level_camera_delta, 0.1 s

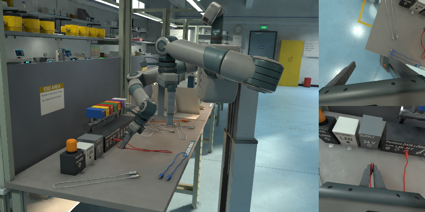R -179 531 1456, -52 84 15, 27 -1 96, 13. L 30 257 1033, 0 100 0, -22 0 97, 128. Base. Camera 1405, 1 21 98, 100 -4 0

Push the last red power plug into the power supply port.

R461513488500500505488 L500500500 B500500500
